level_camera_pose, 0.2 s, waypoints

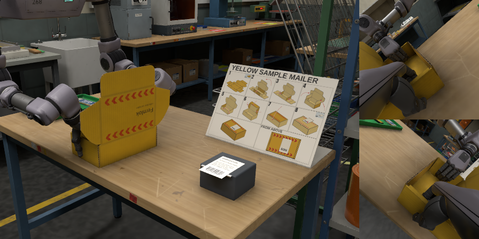R -320 519 1130, -11 99 -11, 58 15 80, 4, tips 15 37 124, 21 56 125, 5 54 124, -11 52 121, -29 52 109. L -162 518 1296, 0 100 0, 74 0 67, 24, tips 15 -28 122, 22 -67 124, 5 -68 124, -13 -68 122, -33 -68 109. Base. Camera 1342, 0 33 94, 100 0 0
R420630532489599489558515580004t500500500i500500500m500500500r500500500l500500500 L460629574500600500574500567024t500500500i500500500m500500500r500500500l500500500 B500500500

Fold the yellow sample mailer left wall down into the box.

R420630533490599490558515580000t504532484i499485494m500493497r500499500l500499500 L459630574499600500574501567009t501481494i499509498m500504499r500502500l501502500
